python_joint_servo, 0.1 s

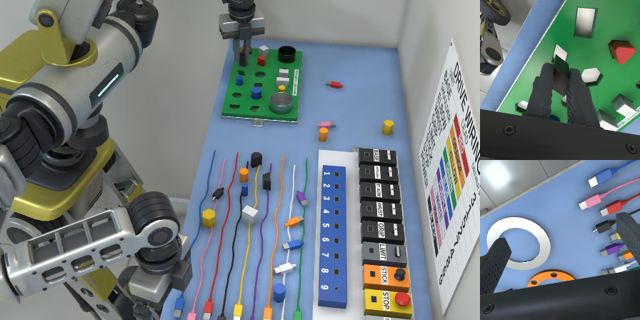R joints 103 72 -93 115 -83 96 -136, 380 -315 982, 0 0 -100, 0 100 0, 110. L joints 71 121 -79 126 95 -80 -49, 205 480 923, 0 0 -100, 82 58 0, 15. Torso joints 378. Base. Camera 680 -759 1800, -26 68 -69, 93 36 0
right.servo_j([1.790, 1.251, -1.623, 2.009, -1.442, 1.683, -2.380])
right.gripper.move(0.110)
left.servo_j([1.234, 2.116, -1.375, 2.202, 1.656, -1.396, -0.860])
left.gripper.move(0.015)
torso.move(0.378)
base.move(0.000, 0.000, 0.000)

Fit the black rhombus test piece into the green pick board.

left.servo_j([1.215, 2.105, -1.431, 2.198, 1.619, -1.334, -0.848])
left.gripper.move(0.000)
